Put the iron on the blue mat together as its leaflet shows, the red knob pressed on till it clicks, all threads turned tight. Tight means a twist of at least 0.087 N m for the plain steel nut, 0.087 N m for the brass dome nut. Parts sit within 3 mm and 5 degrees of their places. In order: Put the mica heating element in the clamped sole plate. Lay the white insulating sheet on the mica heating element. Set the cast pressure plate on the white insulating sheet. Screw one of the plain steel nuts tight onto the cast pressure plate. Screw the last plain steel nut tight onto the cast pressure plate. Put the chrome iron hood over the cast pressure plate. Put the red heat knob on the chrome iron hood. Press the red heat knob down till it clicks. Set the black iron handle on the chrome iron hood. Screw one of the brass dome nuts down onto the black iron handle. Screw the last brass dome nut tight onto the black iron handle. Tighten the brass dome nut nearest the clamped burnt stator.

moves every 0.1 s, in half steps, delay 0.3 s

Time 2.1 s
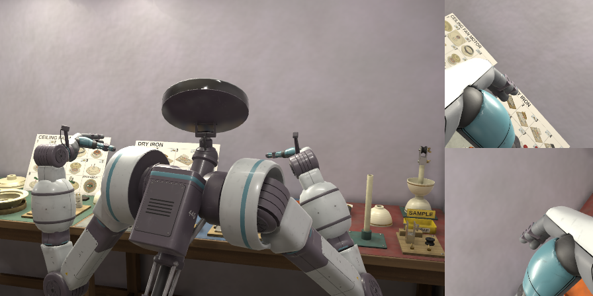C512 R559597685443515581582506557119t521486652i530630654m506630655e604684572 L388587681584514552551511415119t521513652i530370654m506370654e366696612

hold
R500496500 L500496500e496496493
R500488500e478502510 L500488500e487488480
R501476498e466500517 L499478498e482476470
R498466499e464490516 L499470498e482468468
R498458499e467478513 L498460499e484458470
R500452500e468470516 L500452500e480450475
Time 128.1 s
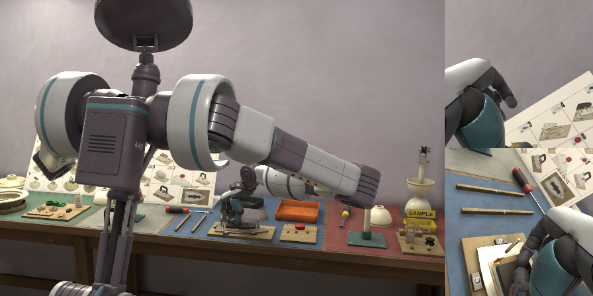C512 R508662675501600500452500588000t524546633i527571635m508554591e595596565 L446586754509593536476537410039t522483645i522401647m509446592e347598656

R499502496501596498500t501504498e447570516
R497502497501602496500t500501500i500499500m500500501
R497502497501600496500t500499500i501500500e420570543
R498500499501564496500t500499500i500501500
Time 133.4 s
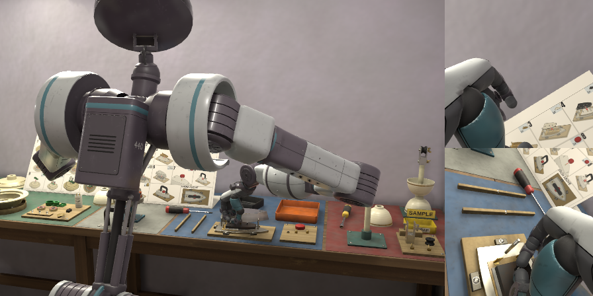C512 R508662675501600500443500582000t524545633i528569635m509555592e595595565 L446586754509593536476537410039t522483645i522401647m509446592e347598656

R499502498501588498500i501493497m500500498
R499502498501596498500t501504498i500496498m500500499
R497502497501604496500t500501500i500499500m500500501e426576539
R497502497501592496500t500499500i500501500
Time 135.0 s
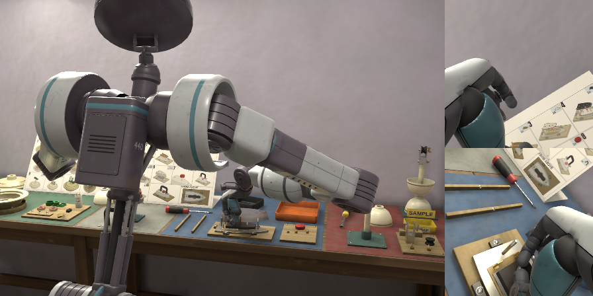C512 R508662675502600500446501584000t524546634i527570636m509555592e595594566 L446585754509593536476537410039t522483645i522401647m509446592e347598656

R501502496500558500500t501505498e488532486
R499502496500572500500i501495498m500500498
R499502498500584500500t501506497i501494497
R497502497501594498500t501505497e450570512
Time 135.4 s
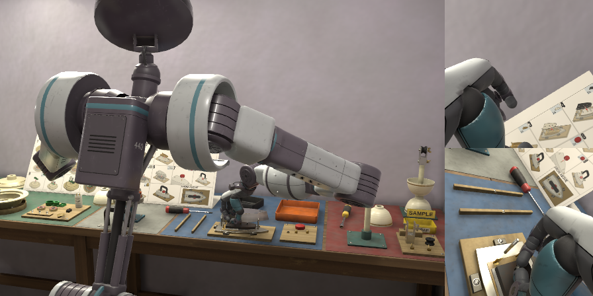C512 R508662675501600500461501592000t524546633i527570635m509555590e594597564 L446585754509593536476537410039t522483645i522401647m509446592e347598656

R497502497501602496500t500502499i500498499
R497502497501604496500t501500500i500501500m500500501e422574544
R496500499501572496500t500499500
R498500501501526496500i500502500
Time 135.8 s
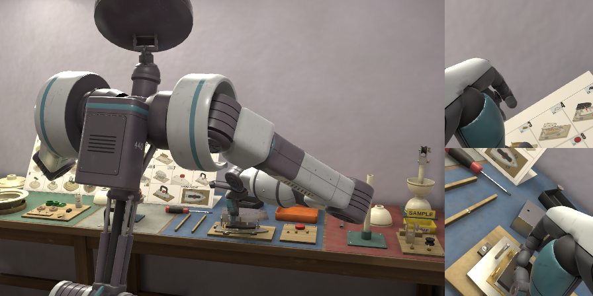C512 R509662674499600499517501598000t524546633i527570635m509555589e585611566 L446585754509593536476537410039t522483645i522401647m509446592e347598656

R501500502501468498500t500498500
R502502501498422499500t500497500i500503500e562444468
R504500501500402500500t500496500i499503500
R503500503499400502500t500501500i499500500m500500503
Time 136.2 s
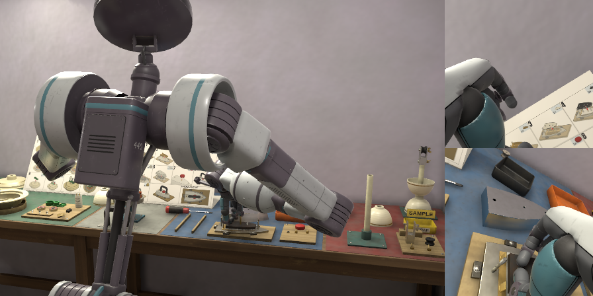C512 R508663674500600500546500589000t524544633i527571635m509555590e580616569 L446586754509593536476537410039t522483645i522401647m509446592e347598656

R501500502499408504500t500506500i500495500e552428486
R499500502498420506500i500496501
R501500502498428506500t500505500i500496501
R501502502501446504500t501503498i501497498
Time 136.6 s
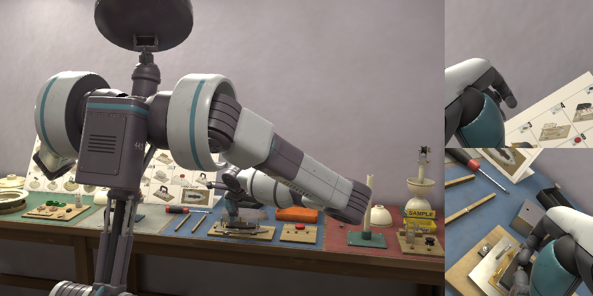C512 R508663674502600499477501597000t524544633i527572635m509554592e592600565 L446585754509593536476537410039t522483645i522401647m509446592e347598656

R499502502499472502500m500500499
R500504500498510501500t501504497i501496497m500500498
R501504498498546501500t500505498m500500497
R499502496500564500500
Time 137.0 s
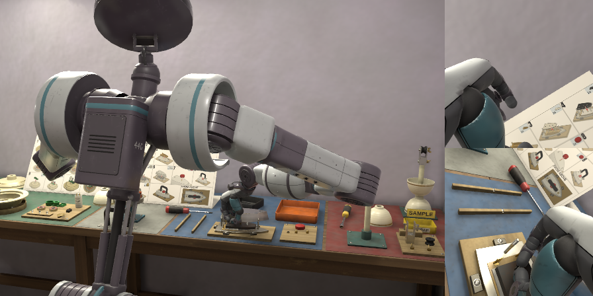C512 R508662675501600500441500581000t524546634i527570635m509555592e596592567 L446586754509593536476537410039t522483645i522401647m509446592e347598656

R499502496501576498500t501506497i501494498m500500498e476552491
R499502498501588498500
R499502498502596499500t501507497i501493497m500500499e447570518
R497502497503604497500
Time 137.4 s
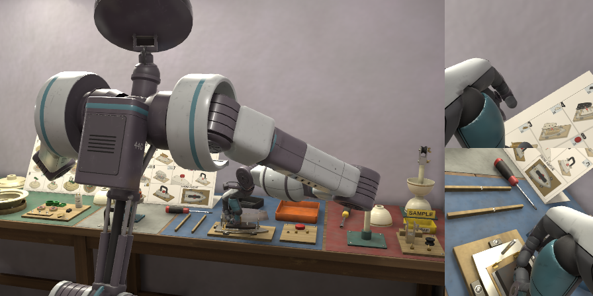C512 R508662674500600499480501598000t524546633i527570635m509555589e592600564 L446585754509593536476537410039t522483645i522401647m509446592e347598656

R497500497501596496500t501509496i501492496m500500499e424568544
R496500499501556496500
hold
R499502502499504498500t503510495i502490495m500500499
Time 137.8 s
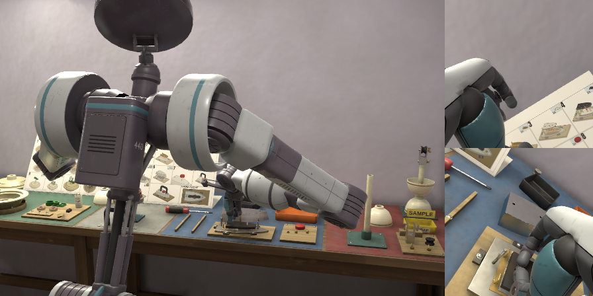C512 R508662674499600500543501590000t523546633i527570636m509555589e580615569 L446585754509593536476537410039t522483645i522401647m509446592e347598656

hold
hold
R498500501500498500500t501508496i501493496
R499500502500496500500t500502499i500498499
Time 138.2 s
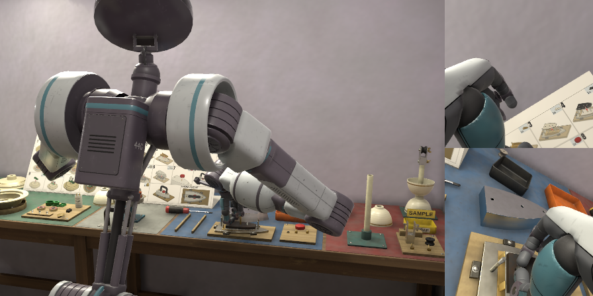C512 R508662673500600500557500582000t523546634i527570636m509555587e577617572 L446585754509593536476537410039t522483645i522401647m509446592e347598656

R499500502500496500500t500499500i500501500
R499500502500488500500
R499500502500454500500t500498500i500502500
R501500502499418502500i500502500e567440464
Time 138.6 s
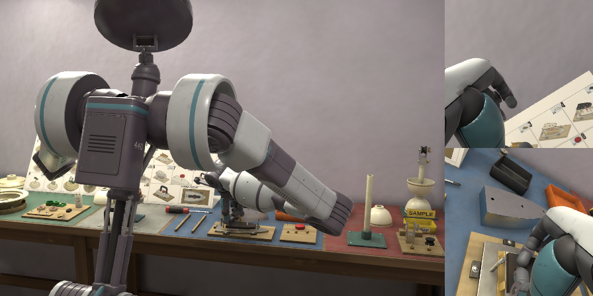C512 R508662673501600500555500583000t523546634i527570636m509555587e578616571 L446585754509593536476537410039t522483645i522401647m509446592e347598656

R503500503499402504500t500496500i499504500
R503500503499400504500i499505500m500500501
R501500502501410504500m500500502e547430489
R501500502501422504500
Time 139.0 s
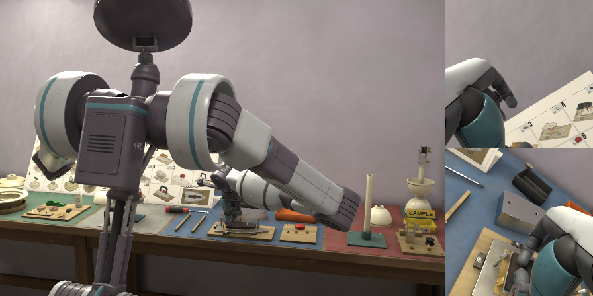C512 R508662674502600499517501599000t523544634i527572636m509555587e588606566 L446585754509593536476537410039t522483645i522401647m509446592e347598656

R501500502499432504500t501504500i500498500m500500505
R501502502499456504500t501507500i501495500
R500504500499482504500
Ri500495500
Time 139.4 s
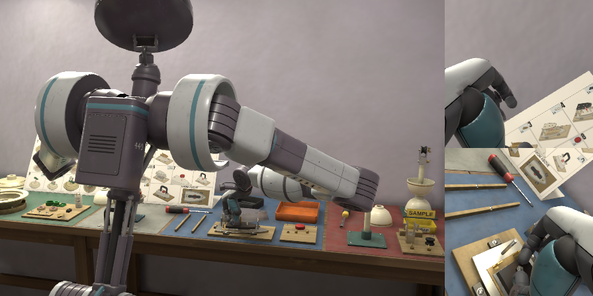C512 R508662675502600500454501589004t523541634i526576635m509555589e596593566 L446585754509593536476537410039t522483645i522401647m509446592e347598656

R500504500499504502500t500499499i500495500
Ri501495500
R500504500498502499500t501505497i501496498m500500499
Rt503518491i503486491m500500497
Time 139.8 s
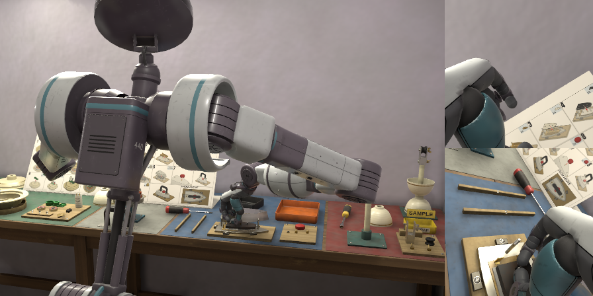C512 R508662675500600500443500582000t523546634i527571635m509555593e596592567 L446585754509593536476537410039t522483645i522401647m509446592e347598656

Rt505528483i505477483m500499496
R500506500500502500500t506531480i506474480m500500496
R501506498498512499500t506531479i506472479m500500496
R502508499499522498500t506532479m500500496
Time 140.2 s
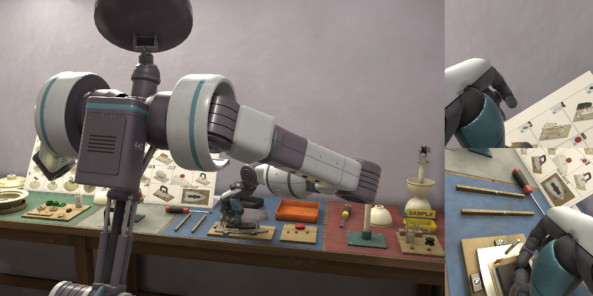C512 R508662675500600500444500583000t524545634i527569636m509555591e596592567 L446585754509593536476537410039t522483645i522401647m509446592e347598657

R502510499499520498500t506531479m500500496
R502510499500518500500i506472478m500500496
R502510499500524500500
R502510499499532498500m500500496
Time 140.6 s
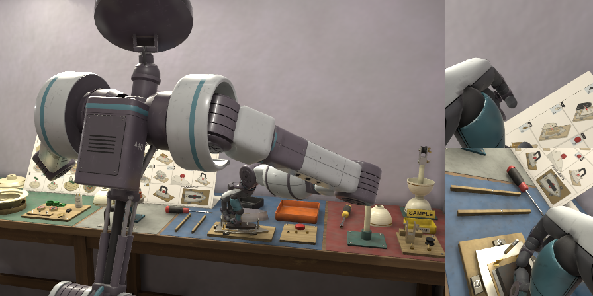C512 R508662675500600500453500588000t523546634i528570636m509554585e595594566 L446585754509593536476537410039t522483645i522401647m509446592e347598656

R502510499499524498500
R502510499500510500500
Rm500501498
hold
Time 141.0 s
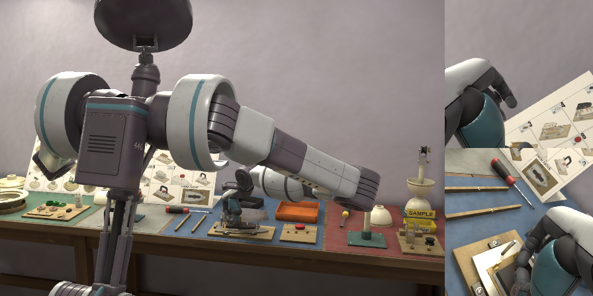C512 R508662674501600500468500595000t523546634i528570636m509555582e594598564 L446585754509593536476537410039t522483645i522401647m509446592e347598656

hold
R502510499498512499500
R502508499498522499500
R502508499500522500500
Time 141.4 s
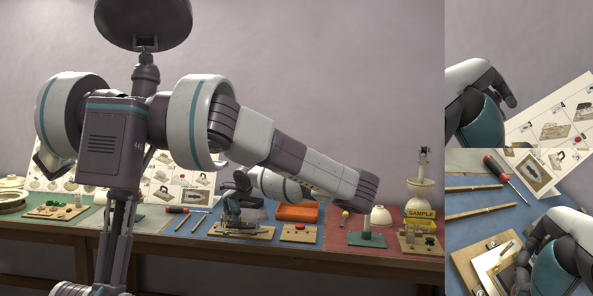C512 R508662674500600500470500595000t523546634i528570636m509556579e594598564 L446585754509593536476537410039t522483645i522401647m509446592e347598656

R502510499501518498500
R502510499501526498500
R502510499500532500500
R502510499500524500500
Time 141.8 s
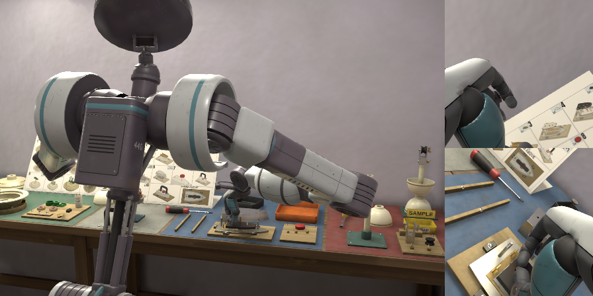C512 R508662674500600500486500599000t523546634i528570636m509556579e592602564 L446585754509593536476537410039t522483645i522401647m509446592e347598657

hold
hold
R502510499500502500500
R501508498498512499500
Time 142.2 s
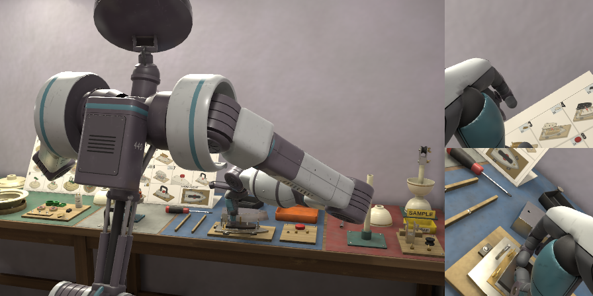C512 R508662674500600500499500600000t523546634i528570636m509556579e590605564 L446585754509593536476537410039t522483645i522401647m509446592e347598656

R501508498498522499500
R501510498500522500500
R501510498501518498500
R501510496501526498500
